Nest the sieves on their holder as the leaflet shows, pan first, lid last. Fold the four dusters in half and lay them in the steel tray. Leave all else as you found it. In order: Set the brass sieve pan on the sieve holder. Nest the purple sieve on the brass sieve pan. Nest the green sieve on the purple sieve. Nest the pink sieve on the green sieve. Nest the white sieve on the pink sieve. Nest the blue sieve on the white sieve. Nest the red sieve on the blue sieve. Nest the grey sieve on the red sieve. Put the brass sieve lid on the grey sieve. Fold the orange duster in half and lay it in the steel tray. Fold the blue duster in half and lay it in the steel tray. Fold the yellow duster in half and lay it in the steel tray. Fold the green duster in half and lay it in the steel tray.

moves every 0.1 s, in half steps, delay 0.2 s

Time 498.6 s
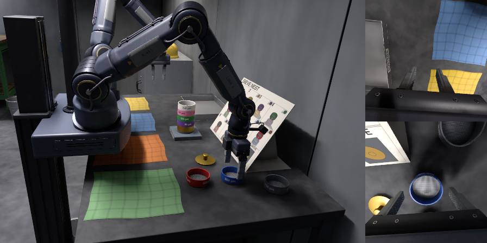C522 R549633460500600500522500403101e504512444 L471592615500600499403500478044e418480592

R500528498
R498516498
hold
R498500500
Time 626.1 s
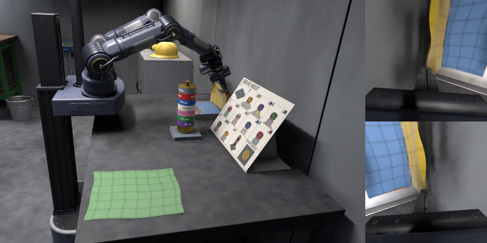C522 R564605626543590509588456520002e484523573 L554605671543590510412544480002e459517671

R492504498 L492506498
R486510497500498502500 L488510497
R483512494 L482510496
R479514493 L477512493500500502500
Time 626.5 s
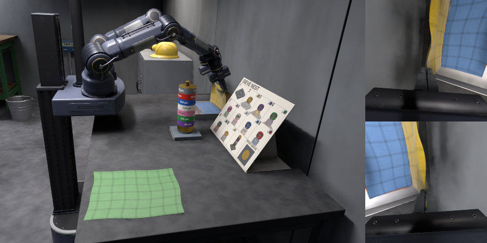C522 R563607626542590509588457520002e483522573 L553607671543590510412544480002e459517671

R475514492 L473514492
R473516494 L473516492500500502500
R473516494500500502500 L473518492
R473518494 L473520494500500502500
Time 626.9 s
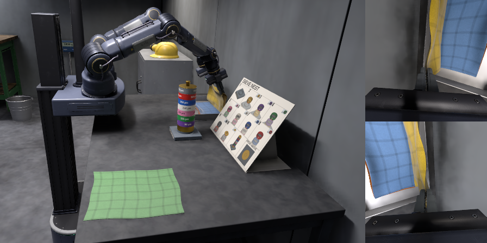C522 R559610625542590509588457520002e482520572 L548610670542590509412543480002e458515671

R475520492500500502500 L475520494
R475520492 L477520495500502502500
R475520494500500502500 L477520493
R475520494 L475520494
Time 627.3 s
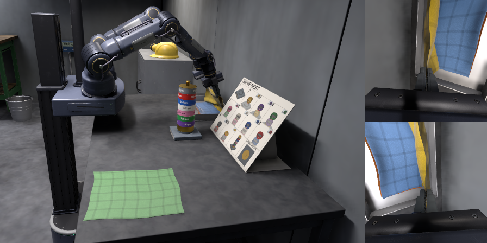C522 R554614623541591509589458521002e482518572 L544614669541591509411542480002e457514670

R477522493 L477520493500500502500
R477522493500500502500 L477520493
R477520495 L477522495
R477520495 L477520495
